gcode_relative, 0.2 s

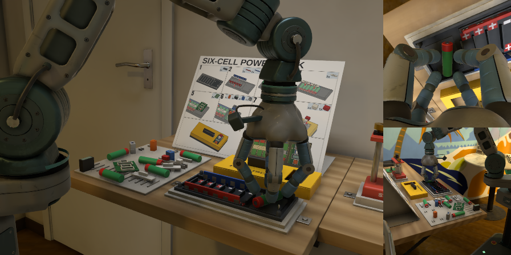R 338 -493 847, 0 0 -100, 100 7 0, 37, tips 0 -28 157, 28 0 158, 0 28 157, -28 0 158. Base. Camera -248 -485 1095, 94 23 -24, 24 -97 2

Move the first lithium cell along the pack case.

G91 G1 X-0.4 Y0.5 Z-11.3 A0.0 B0.0 C0.0 S37.6
